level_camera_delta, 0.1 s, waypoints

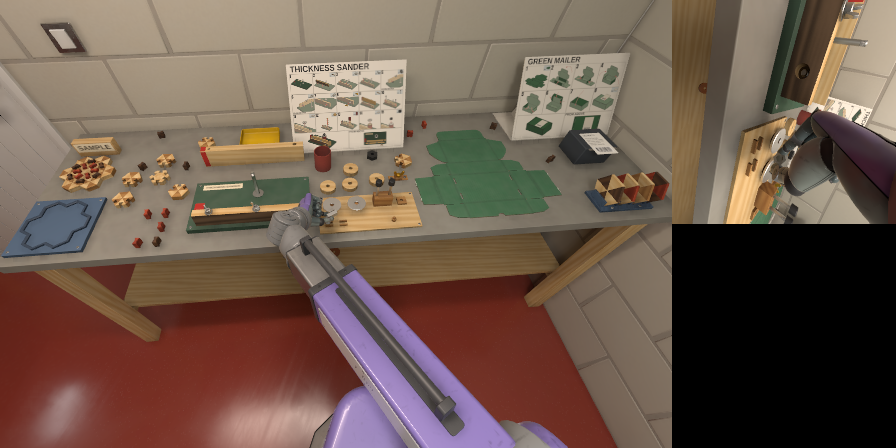R -24 719 577, 78 53 32, -49 20 85, 0, tips 16 35 122, 17 61 122, 7 32 70, -8 28 65, -17 31 56. Base. Camera 780, 0 80 60, 100 0 0

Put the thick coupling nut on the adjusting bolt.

R416487482475422470500t501517494i502483495m500500500r500500498l500500501 B500499500
